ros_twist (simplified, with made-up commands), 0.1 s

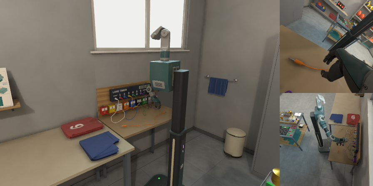R 338 -386 897, -4 -6 -100, -94 33 1, 28, tips 15 25 124, 24 68 125, 6 68 126, -9 40 66, -22 39 59. Base. Camera -601 1145 1556, 59 -76 -26, -79 -61 0

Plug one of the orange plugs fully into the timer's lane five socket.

twist: {linear: {x: -0.041, y: -0.171, z: -0.097}, angular: {x: -0.04, y: 0.04, z: 0.28}}
gripper: {position: 0.028}
thumb: {thumb_x: 0.000, thumb_y: 0.000, thumb_z: 0.000}
index: {index_x: 0.000, index_y: 0.000, index_z: 0.000}
middle: {middle_x: 0.000, middle_y: 0.000, middle_z: 0.000}
ring: {ring_x: 0.000, ring_y: 0.000, ring_z: 0.000}
little: {little_x: 0.000, little_y: 0.000, little_z: 0.000}
cmd_vel: {linear: {x: 0.000, y: 0.000}, angular: {z: 0.00}}
